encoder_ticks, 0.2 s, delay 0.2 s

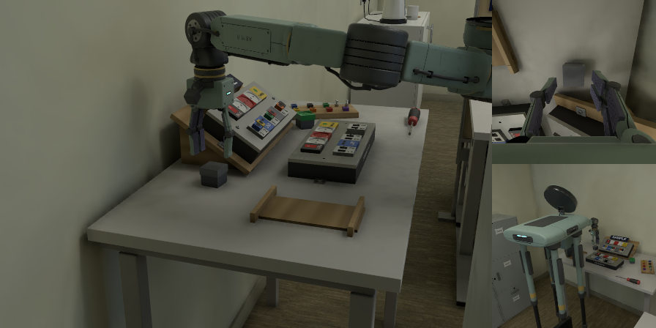R joints -52 102 89 86 78 92 -109, 786 80 84, 0 0 -100, 97 -26 0, 60. Torso joints 618. Base. Camera 495 1167 464, 18 -92 -35, -98 -19 -1
1456,3212,3063,3030,2933,3090,804,60,618,0,0,2048

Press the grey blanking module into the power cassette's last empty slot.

1454,3196,3079,3043,2948,3071,802,60,618,0,0,2048
